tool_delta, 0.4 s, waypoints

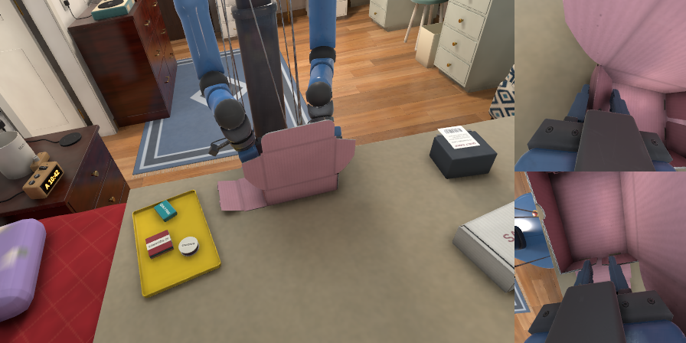R -81 633 693, 21 98 3, 18 -1 -98, 32. L 117 656 710, 0 75 -66, -97 -16 -18, 40. Base. Camera 716, -9 66 74, 99 14 0

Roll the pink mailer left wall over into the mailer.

R495505516501500501503 L491487516512500510499 B500500499
